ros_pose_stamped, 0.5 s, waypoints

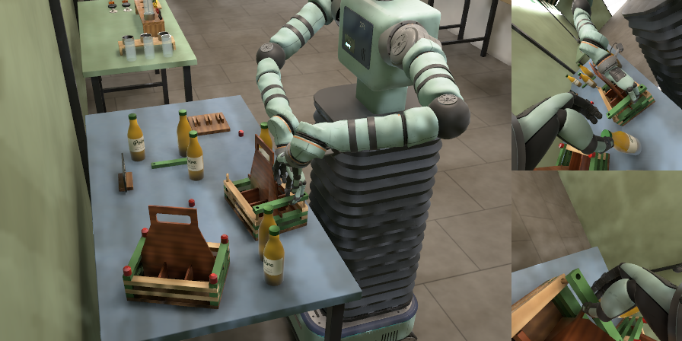R 348 232 108, 23 2 -97, -20 98 -3, 15, tips 14 23 104, 18 51 105, 3 51 106. L 402 349 243, 0 0 -100, -27 96 0, 34, tips 13 -16 105, 18 -62 106, 4 -63 106. Base. Camera 802 1418 1019, -24 -81 -54, -96 29 -1
right_pose: {position: {x: 0.3478, y: 0.2318, z: 0.1085}, orientation: {x: -0.102, y: 0.988, z: -0.001, w: 0.116}}
right_gripper: {position: 0.0148}
right_thumb: {thumb_x: 0.0135, thumb_y: 0.0234, thumb_z: 0.1043}
right_index: {index_x: 0.0175, index_y: 0.0509, index_z: 0.1053}
right_middle: {middle_x: 0.0034, middle_y: 0.0507, middle_z: 0.1056}
left_pose: {position: {x: 0.4016, y: 0.3493, z: 0.2430}, orientation: {x: -0.135, y: 0.991, z: -0.002, w: 0.000}}
left_gripper: {position: 0.0340}
left_thumb: {thumb_x: 0.0125, thumb_y: -0.0159, thumb_z: 0.1046}
left_index: {index_x: 0.0176, index_y: -0.0622, index_z: 0.1055}
left_middle: {middle_x: 0.0038, middle_y: -0.0628, middle_z: 0.1057}
base: {forward: 0.0000, left: 0.0000, turn_left: 0.000}

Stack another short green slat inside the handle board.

right_pose: {position: {x: 0.3478, y: 0.2317, z: 0.1058}, orientation: {x: -0.102, y: 0.988, z: 0.000, w: 0.116}}
right_gripper: {position: 0.0000}
right_thumb: {thumb_x: 0.0150, thumb_y: 0.0392, thumb_z: 0.1001}
right_index: {index_x: 0.0170, index_y: 0.0399, index_z: 0.1013}
right_middle: {middle_x: 0.0038, middle_y: 0.0444, middle_z: 0.1025}
left_pose: {position: {x: 0.4016, y: 0.3493, z: 0.2430}, orientation: {x: -0.135, y: 0.991, z: -0.001, w: 0.000}}
left_gripper: {position: 0.0344}
left_thumb: {thumb_x: 0.0124, thumb_y: -0.0160, thumb_z: 0.1046}
left_index: {index_x: 0.0176, index_y: -0.0621, index_z: 0.1055}
left_middle: {middle_x: 0.0038, middle_y: -0.0629, middle_z: 0.1057}
